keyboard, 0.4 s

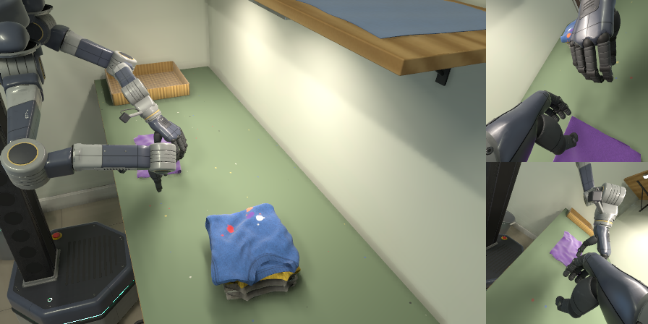R -250 712 946, -5 98 19, -29 -20 94, 40, tips 15 19 124, 21 74 125, 4 74 125, -13 75 122, -27 77 109. L -238 719 1096, 0 100 0, -92 0 39, 36, tips 15 -22 124, 21 -73 125, 4 -73 125, -12 -73 121, -27 -75 109. Base. Camera 1563, 1 56 83, 100 -1 0

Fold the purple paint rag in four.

R> a13 f7 w2 i2 q1 j1 L> d27 f16 s2 e6
